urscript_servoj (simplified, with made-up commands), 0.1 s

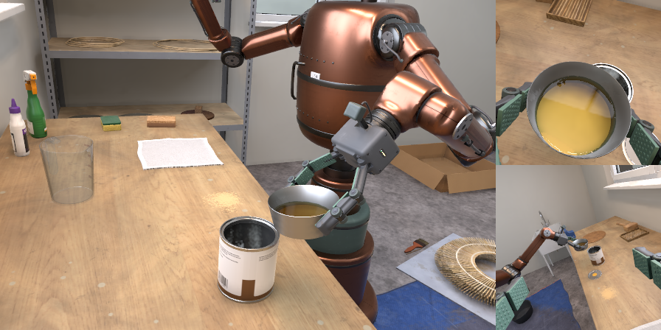R joints 48 46 -5 107 -68 69 -23, 489 -72 1371, 13 97 -18, 99 -15 -8, 138. L joints 0 59 34 82 -114 69 -25, 549 702 1056, 72 10 -69, 5 -99 -9, 116. Torso joints 457. Camera 855 1224 1391, -33 -86 -40, -94 33 6
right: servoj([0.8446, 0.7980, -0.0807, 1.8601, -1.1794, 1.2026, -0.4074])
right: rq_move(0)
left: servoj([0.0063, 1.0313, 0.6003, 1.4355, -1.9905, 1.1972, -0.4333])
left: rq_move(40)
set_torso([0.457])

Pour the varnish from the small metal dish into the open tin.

left: servoj([-0.0085, 1.0541, 0.6174, 1.3966, -1.9763, 1.2078, -0.4677])
left: rq_move(57)
